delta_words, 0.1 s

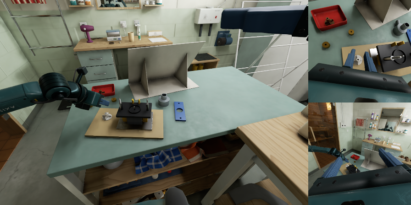R 137 -1 229, -68 7 73, 67 -32 66, 110. L -220 344 432, 26 75 61, 93 -1 -38, 27. Base. Camera 436, 0 62 78, 100 0 0

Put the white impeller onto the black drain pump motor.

R right 0 L right 1 down 15 near 2 cw 1 B500500500
